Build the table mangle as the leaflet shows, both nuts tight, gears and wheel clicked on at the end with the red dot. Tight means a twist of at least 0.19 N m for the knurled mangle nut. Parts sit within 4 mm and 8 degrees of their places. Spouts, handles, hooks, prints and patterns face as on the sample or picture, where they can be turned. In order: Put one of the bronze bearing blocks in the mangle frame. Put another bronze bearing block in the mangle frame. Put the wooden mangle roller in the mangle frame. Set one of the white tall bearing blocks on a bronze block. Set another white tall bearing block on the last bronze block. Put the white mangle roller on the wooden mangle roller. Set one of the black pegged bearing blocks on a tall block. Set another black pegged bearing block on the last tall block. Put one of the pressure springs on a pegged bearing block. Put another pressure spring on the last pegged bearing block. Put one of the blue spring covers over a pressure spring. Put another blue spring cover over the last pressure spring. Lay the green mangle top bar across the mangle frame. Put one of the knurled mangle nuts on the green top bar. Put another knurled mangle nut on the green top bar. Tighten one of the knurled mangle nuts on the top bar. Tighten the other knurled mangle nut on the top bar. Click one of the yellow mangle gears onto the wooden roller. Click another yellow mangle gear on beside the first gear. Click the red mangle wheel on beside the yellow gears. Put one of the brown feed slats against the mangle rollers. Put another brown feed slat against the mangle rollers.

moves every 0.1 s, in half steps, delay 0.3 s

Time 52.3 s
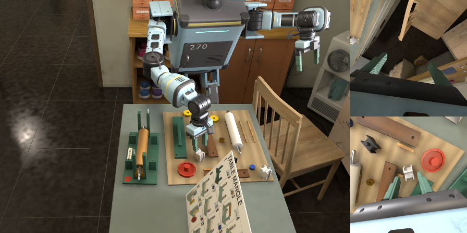C540 R543760504510599489424501435045e490700571 L667706584520594472582499557110e700681658

hold
hold
hold
R500508500
R498518501
R498530501
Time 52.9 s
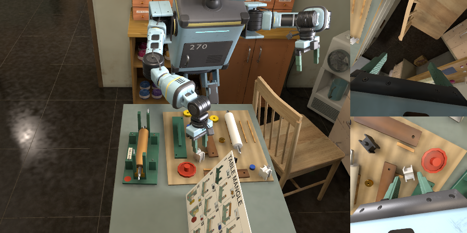C540 R543761504510599489424501435045e490701571 L667706584520594472582499557110e700681658

R499534498
R500530500
R500520500
R500510500
R500506500
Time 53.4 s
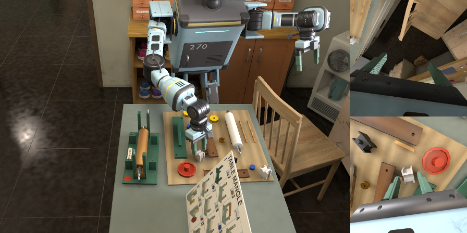C540 R543767504510599489424501435045e491704571 L667706584520594472582499557110e700681658

hold
R500500500500500500460
R501500502500500500460
R501500502500500500460
R500500500500500500470
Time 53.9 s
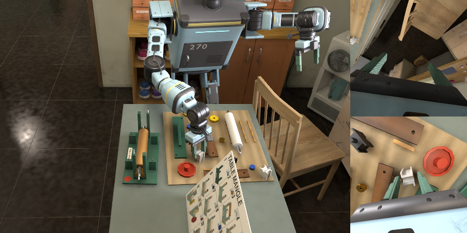C540 R543770504510599489424501435045e491705571 L667706584520594472582499557110e700681658

hold
hold
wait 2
R500488500
R500472500
R494444501500498500500
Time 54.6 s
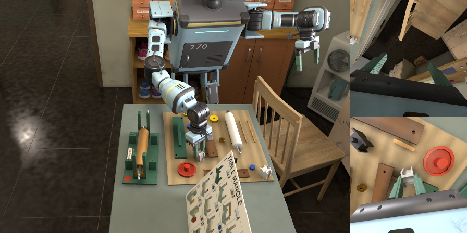C540 R543770505510599489424501435027e491705571 L667706584520594472582499557110e700681658

R485422507503494501500
R460412519502484499500
R435414535500472500500
R414420543500466500500
R408426549503462501500
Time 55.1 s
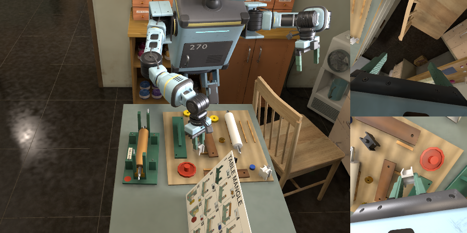C540 R541756506510599490426501432027e488700571 L667706584520594472582500557110e700681658

R406430550503460501500
R404430551503460501500
R402430550503460501500e415468545
R403430549500460500500
R408442549500462500500
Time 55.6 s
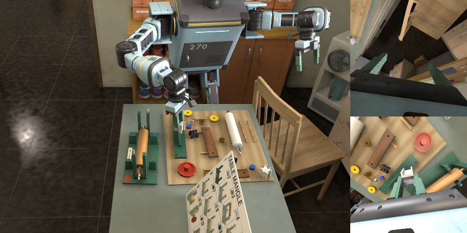C540 R518736518513599493452500412027e461691577 L667706584520594472582500557110e700681658

R411456547502464499500
R418478542502470499500
R427494537500474500500
R443512530501480502500
R459524520500486500500
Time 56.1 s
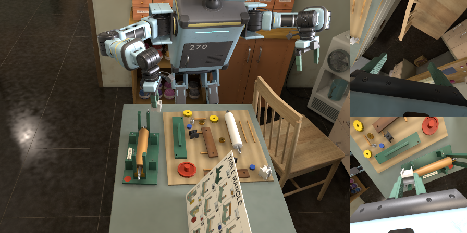C540 R493721531515599497485500401027e440685590 L667706584520594472582500557110e700681658

R477532512500492500500
R489532504502496499500
R497528502
R500520500500500500500
R500514500
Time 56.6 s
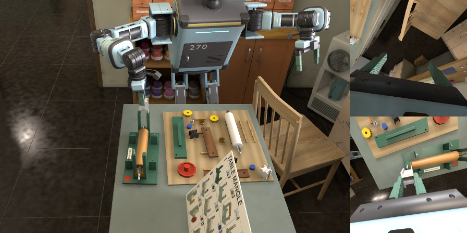C540 R481726537515599499499499400027e431688599 L667706584520594472582500557110e700681658

R500508500
R500506500
hold
hold
hold
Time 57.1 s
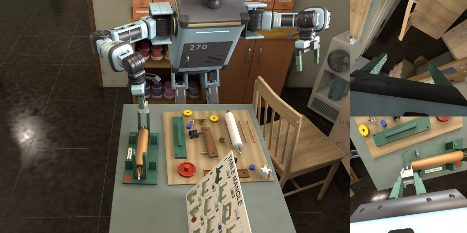C540 R481730537515599500500500400027e430690600 L667706584520594472582499557110e700681658

R500502500
R501506502
R501508502
R500510500
R500510500
R500510500
R500508500
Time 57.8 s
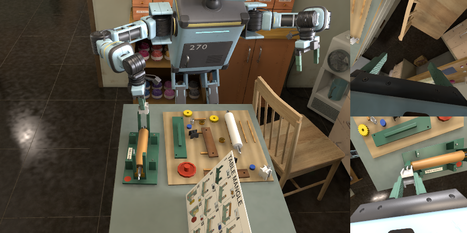C540 R481731537515599500500500400027e430690600 L667706584520594472582499557110e700681658

hold
hold
hold
R500510500
R500522500
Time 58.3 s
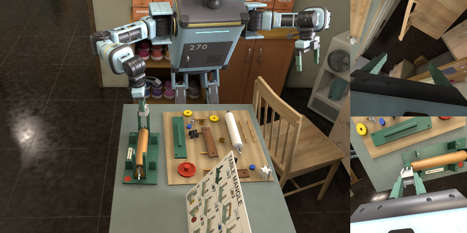C540 R481734537515599500500500400027e430691600 L667706584520594472582499557110e700681658

R500540500e498506504
R500556500e498510504
R500564500
R500568500
R500556500
R501546502
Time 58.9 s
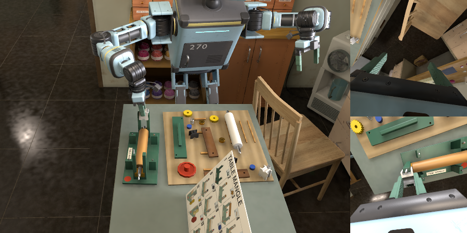C540 R481741537515599500499500400027e430692601 L667706584520594472582500557110e700681658

R500532500
R500522500
R500512500
hold
R500500500
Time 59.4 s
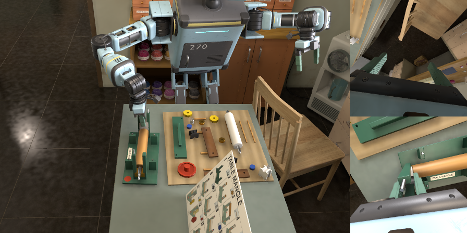C540 R481756537515599500500500400027e430697601 L667706584520594472582499557110e700681658

hold
hold
R500500500500500500510
hold
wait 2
R500494500
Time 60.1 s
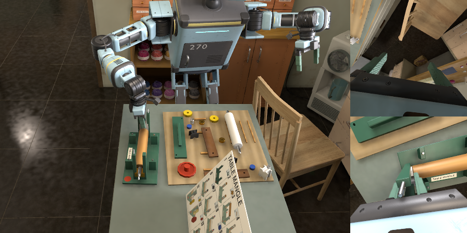C540 R481757536515599500499500400036e430698601 L667706584520594472582499557110e700681658

R500480500
R500456500
R502430499
R500412500
R502404499e502466496
R498418492498494501509
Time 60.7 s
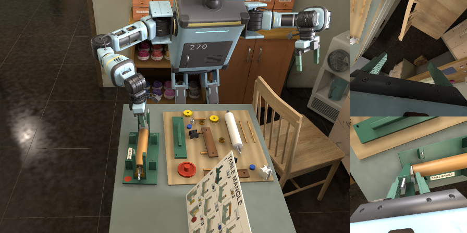C540 R481753537515599500499500400037e430696601 L667706584520594472582499557110e700681658

R490444480493480504500
R483470468489468504500
R480484459485458507500
R481494460486460508500
R487496471490472506500
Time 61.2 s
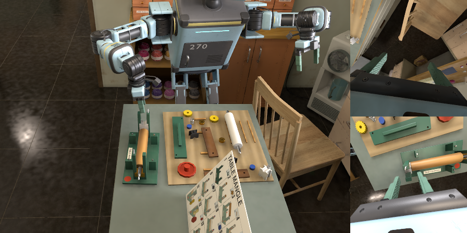C540 R480731535514599498506497400046e431689600 L667706584520594472582500557110e700681658

R493496485495484503500
R497498495
hold
hold
hold
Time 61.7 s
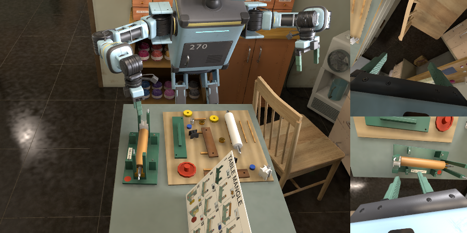C540 R476729527510599492535488407046e433689597 L667706584520594472582499557110e700681658

B500500503
B500499511
B499498522
B499498533
B498497544
B498496553
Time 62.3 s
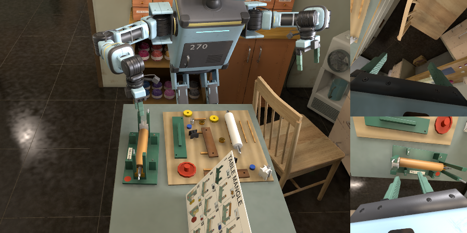C540 R479729525510599492537488408046e434689595 L669706586521594472581499559110e700681660

B498495561
B498495568
B498494573
B498494576
B498494578
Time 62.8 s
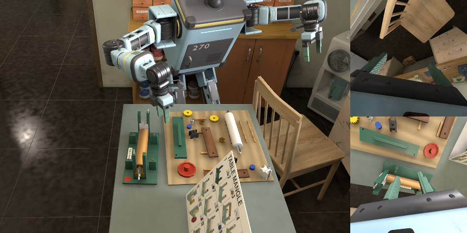C540 R507729514512599494554488417046e448689576 L682706610526594477568500573110e699681686

B497494579
B497494577
B498495572
B498495566
B498495559
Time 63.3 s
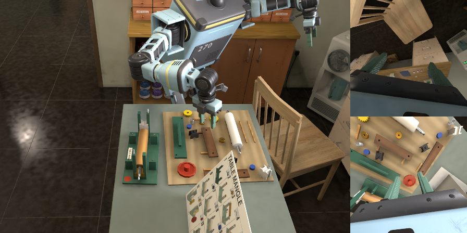C540 R553729508513599498576489436046e478689551 L693706651531594485544500590110e687681727

B499496552
B499497542
B499498531
B499499520
B500499509
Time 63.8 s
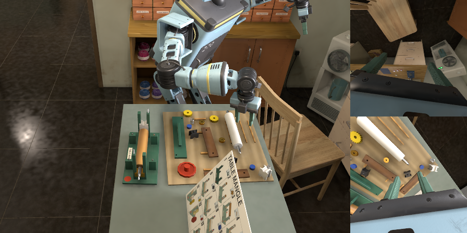C540 R589729513513599501588489454046e508689537 L693706683534594492523500597110e669681758

hold
hold
hold
hold
R503504493497494499500
